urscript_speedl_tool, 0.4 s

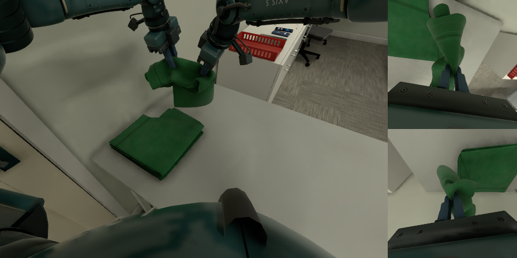R 37 278 502, -23 89 39, -48 24 -84, 8. L -68 280 557, 23 96 17, 48 -26 84, 13. Base. Head 12 48. Camera 1354, 0 74 67, 100 0 0

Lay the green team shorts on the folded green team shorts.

speedl(in_tool([-0.023, -0.010, 0.014, 0.07, 0.04, 0.15]), a=5) # right
rq_move(246) # right
speedl(in_tool([0.026, 0.031, 0.008, 0.01, -0.06, 0.16]), a=5) # left
rq_move(238) # left
set_base([0.000, 0.000, 0.000])
set_head([0.00, 0.00])
